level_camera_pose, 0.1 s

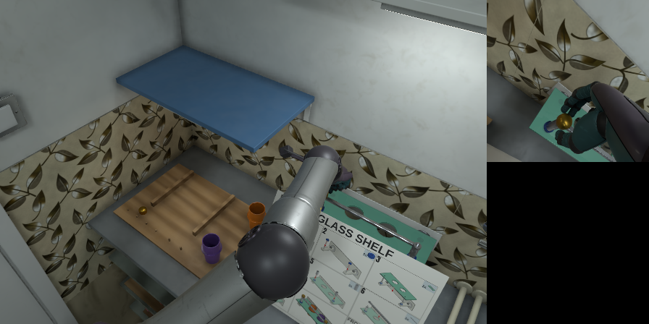R 223 757 699, 0 100 0, 56 0 83, 30, tips 15 24 125, 23 69 126, 6 69 126, -10 41 63, -22 40 58. Base. Camera 1834, 0 68 74, 100 0 0
R556689425500600500556500583030t500500500i500500500m500500500r500500500l500500500 B500500500

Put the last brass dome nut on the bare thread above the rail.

R555689425500600500556500583033t500498500i500503500m500503500r500500502l501500502
